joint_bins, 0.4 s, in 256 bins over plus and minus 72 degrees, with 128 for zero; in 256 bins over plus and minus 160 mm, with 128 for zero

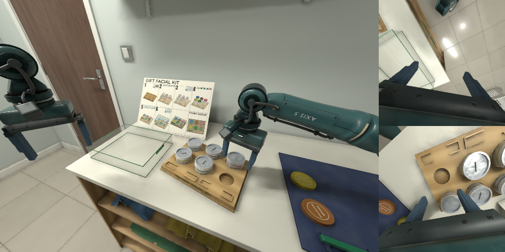R joints 95 40 -82 104 -84 99 -75, 444 -151 93, 2 0 -100, 63 77 1, 73. L joints 143 65 -125 105 -67 99 -115, 399 350 174, 0 0 -100, -50 87 0, 110. Torso joints 247. Base. Camera 120 1 401, 87 1 -49, 1 -100 0

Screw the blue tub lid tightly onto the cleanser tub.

129 163 129 141 130 130 112 188 128 128 128 128 128 128 128 255 127 128 128 128
